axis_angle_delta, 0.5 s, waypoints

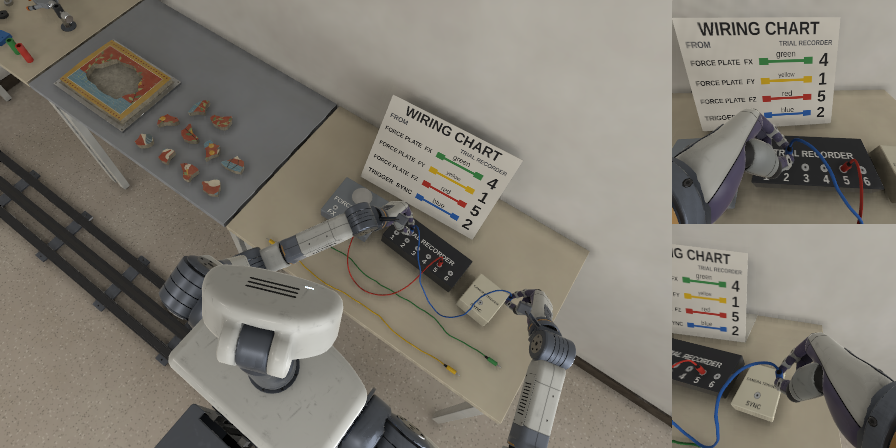R 580 -301 948, 9 51 -85, 99 -13 3, 0, tips 14 37 124, 16 58 126, 7 45 63, -10 43 56, -22 42 51. L 605 27 912, 15 -56 -81, -96 -29 2, 0, tips 13 -36 124, 16 -56 125, 7 -45 63, -10 -43 56, -22 -41 51. Base. Camera 12 -135 2087, 36 26 -90, 61 -79 2

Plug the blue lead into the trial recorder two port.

right position: 2.5 0.6 0.0; rotation: 1.00 -0.03 -0.07 9.2; thumb: 0.2 0.7 -0.2; index: 0.1 -0.8 -0.2; middle: 0.0 0.0 0.1; ring: 0.0 0.1 0.0; little: 0.0 0.0 0.1
left position: -0.1 0.0 -3.4; rotation: -0.28 -0.87 0.41 0.6; thumb: 0.2 -0.8 -0.2; index: 0.1 0.7 -0.2; middle: 0.0 0.0 0.1; ring: 0.0 -0.1 -0.1; little: 0.0 -0.1 -0.1
base: 0.0 0.0 0.0
